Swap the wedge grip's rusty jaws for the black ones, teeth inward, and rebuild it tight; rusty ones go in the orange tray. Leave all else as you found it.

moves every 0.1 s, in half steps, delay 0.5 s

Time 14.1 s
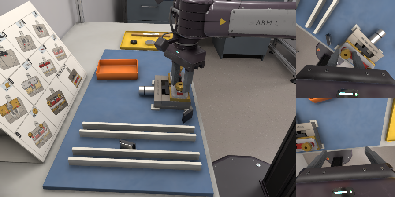C535 R533582452500600500505500600110e623529461 L527590391500600499452500588038e595527348

L501500498500612500500e489498495
L500500500500586500500
L502498501500556500462
L503498499500528500500
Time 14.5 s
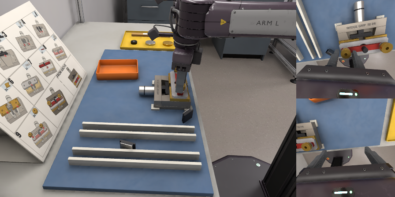C535 R533582452500600500505500600110e623529461 L527590391500600500548500588038e595527349

hold
hold
hold
hold
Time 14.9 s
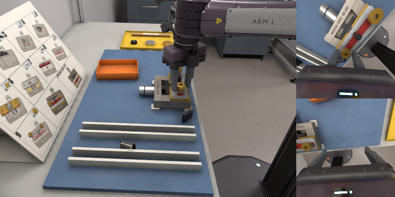C535 R533582452500600500505500600110e623529461 L527590391500600500592500539038e591526347

hold
hold
L500498500500480500500
L500498500500456500500
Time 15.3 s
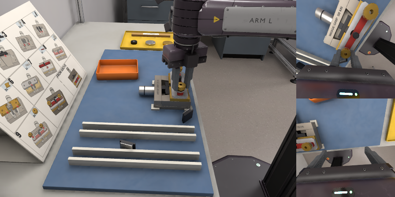C535 R533582452500600500505500600110e623529461 L527590391500600500593500536027e591526347

L500498500500424500500
L500498500500396500500
L500498500500386500500
L500498500499386502500
L500498500499386502500
L499498497499384502500
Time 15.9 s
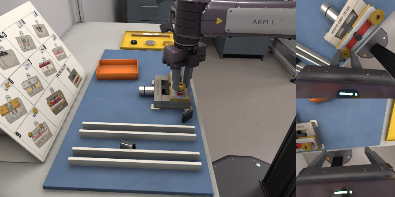C535 R533582452500600500505500600110e623529461 L527590391500600500576500565027e594527349

L499498497499384502500
L499498497499386502500
L499498497499386502500
L500498496499386502500
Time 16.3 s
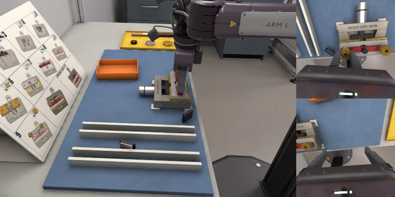C535 R533582452500600500505500600110e623529461 L527590391500600500498500600027e601529350

L500498496499386502500
L502498496499386502500
L502498496499386502500
L502498496499386502500
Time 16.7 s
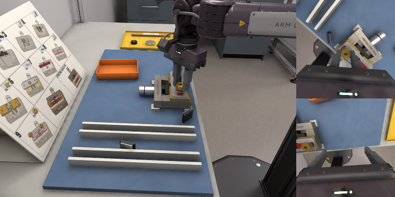C535 R533582452500600500505500600110e623529461 L527590391500600500420500561027e606529350

L502498496499384502500
L502498496499384502500
L503498497499386502500
L503498497499386502500e485498515
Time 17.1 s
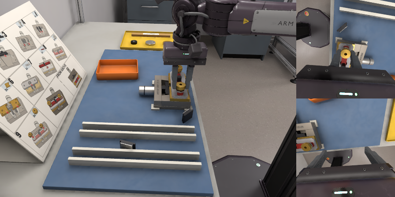C535 R533582452500600500505500600110e623529461 L527590391500600500403500476027e607529350

L503498497499386502500
L503498497500386500500
L503498497500386500500
L503498497500384500500
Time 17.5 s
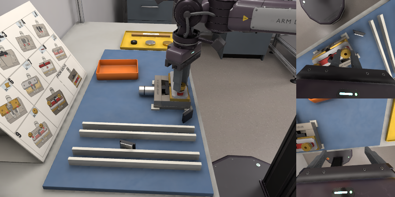C535 R533582452500600500505500600110e623529461 L527590391500600500458500409027e607529351

L503498499500384500500
L503498499500386500500e486494527
L503498499500386500500e495498513
L503498499499386502500e496500505
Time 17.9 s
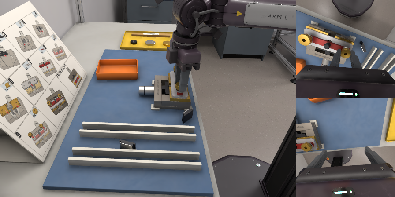C535 R533582452500600500505500600110e623529461 L527590391500600500544500410027e604528355

L503498499499384502500e497500503
L503498499501384503500e500500500
L502498501501386503500e499500502
L500498500499390502500e499500502
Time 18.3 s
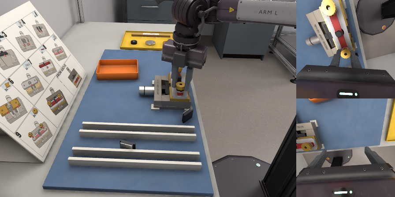C535 R533582452500600500505500600110e623529461 L527590391500600500598500478027e601527360

L500498500499414502500e502498501
L501498498499444502511
L501498498499472502500e500500500
L501498498499490502500
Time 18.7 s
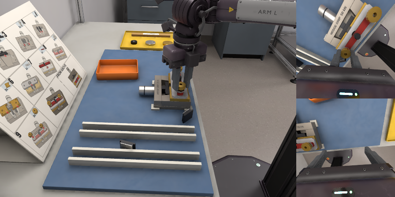C535 R533582452500600500505500600110e623529461 L527590391500600500578500562027e601528360

hold
hold
hold
L503498499500504500500
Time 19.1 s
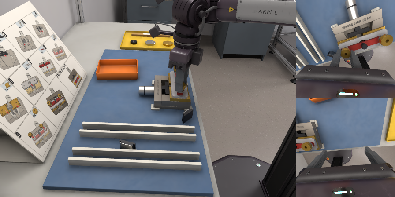C535 R533582452500600500505500600110e623529461 L527590391500600500541500591027e601527360

L503498499500520500500
L501498498500544500500
L501500498500576500500
L502498501500602500500
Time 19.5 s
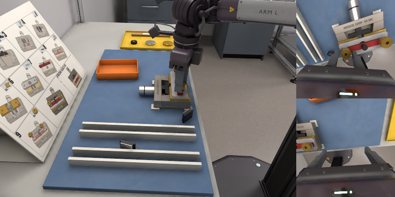C535 R533582452500600500505500600110e623529461 L527590391500600500541500591038e601527360

L503498499500612500500
L503498499500614500500
L503498499502614501500
L503500499503614499500
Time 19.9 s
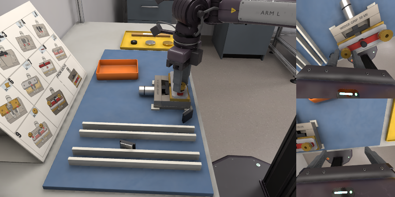C535 R533582452500600500505500600110e623529461 L527590391500600499562500578038e602528358

L503500499500614500500
L501498498500614500500
L501498498500614500500
L502500501500614500500
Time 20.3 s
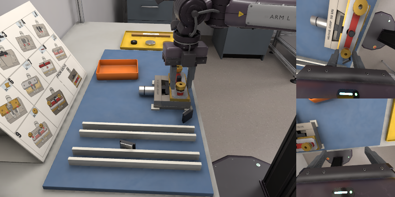C535 R533582452500600500505500600110e623529461 L527590391500600500600500492038e606529352

L502500501500614500500
L503498499500614500500
L503498499500616500500
L502498501500614500500
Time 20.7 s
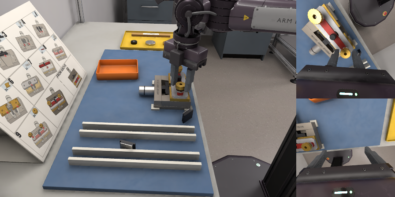C535 R533582452500600500505500600110e623529461 L527590391500600500556500417038e607529350

L500498500500614500500
L502500501498614499500
L503500499498614499500
L503498499500614500500
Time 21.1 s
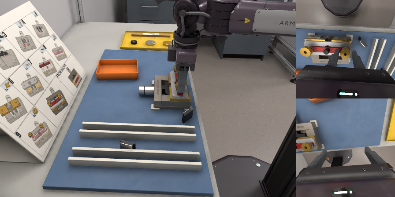C535 R533582452500600500505500600110e623529461 L527590391499600500470500405038e607529349

L503498499501614498500
L502498501501614498500
L502498501500614500500e457494499
L502498501500614500500e459494494
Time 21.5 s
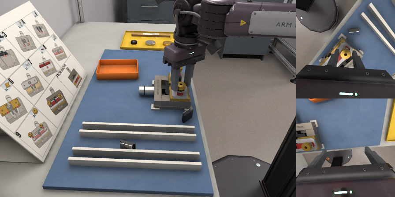C535 R533582452500600500505500600110e623529461 L527590391499600499407499463038e604529349

L501500498498614499500e477496497
L503500499498614499500e491498501
L503498499500616500500e497500501
L503498499500616500500e496498500
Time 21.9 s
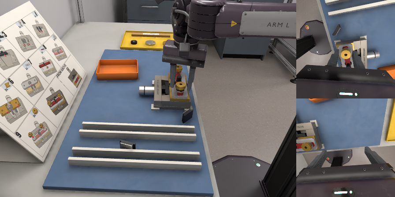C535 R533582452500600500505500600110e623529461 L527590391500600500408500539038e601528350

L503498499500614500500e496498500
L501498498500614500500e496498500
L502500501500616500500e496498500
L502500501500610500500e488496497
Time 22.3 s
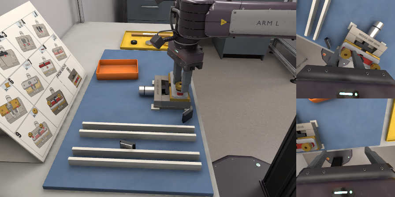C535 R533582452500600500505500600110e623529461 L527590391500600500484500599038e596528349

L503498499500586500500
L503498499500558500462e483496495
L501498498500528500500
hold
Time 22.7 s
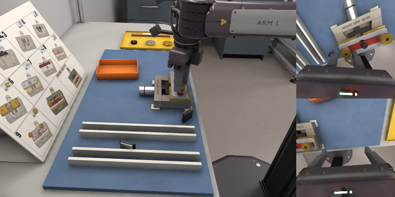C535 R533582452500600500505500600110e623529461 L527590391500600500567500575038e595527349

hold
hold
hold
hold
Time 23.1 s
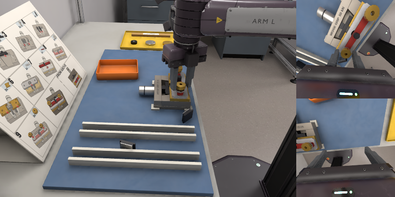C535 R533582452500600500505500600110e623529461 L527590391500600500593500536037e593527348

hold
L502498501500480500500
L502498501500456500500
L500498500500424500500
L500498500500396500500
L500498500499386502500
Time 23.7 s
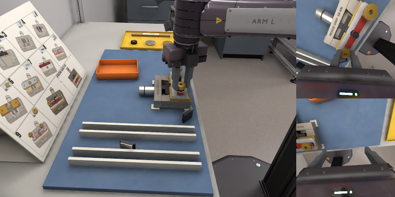C535 R533582452500600500505500600110e623529461 L527590391500600500593500536027e593527348

L500498500499386502500
L500498500500386500500
L501498498500384500500
L499498497499386502500
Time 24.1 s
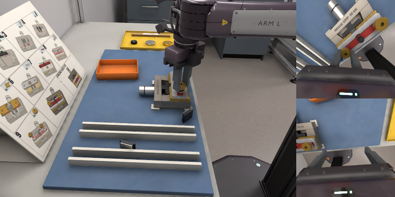C535 R533582452500600500505500600110e623529461 L527590391500600500560500580027e598528350

L499498497499386502500
L499498497499384502500
L500498496499384502500
L500498496499386502500
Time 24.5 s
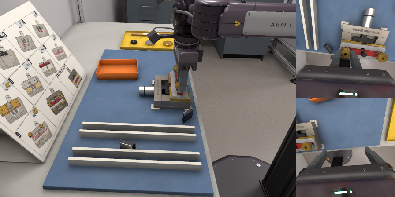C535 R533582452500600500505500600110e623529461 L527590391500600500475500597027e604529350

L502498496500386500500
L502498496499386502500
L502498496499386502500
L502498496502384501500
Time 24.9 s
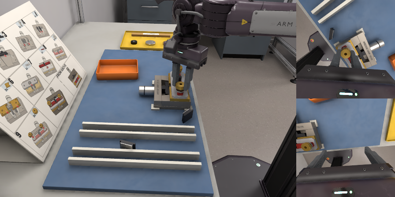C535 R533582452500600500505500600110e623529461 L527590391500600500409500541027e607529350

L502498496500384500500
L503498497499386502500
L503498497499386502500e485498515
L503498497500386500500
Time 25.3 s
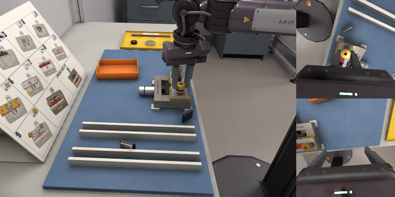C535 R533582452500600500505500600110e623529461 L527590391500600500411500455027e608529350

L503498497500386500500
L503498497500386500500
L503498497502384501500
L503498499502384501500
